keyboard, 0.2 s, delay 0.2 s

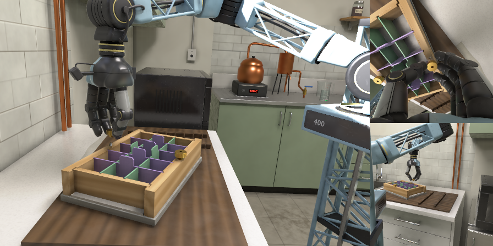R -173 201 656, 0 100 -1, -70 0 71, 22, tips 0 -22 176, 30 15 177, 0 24 179, -30 16 176. Camera 331, 2 26 96, 100 -6 0

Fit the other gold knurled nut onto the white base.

> s1 x15
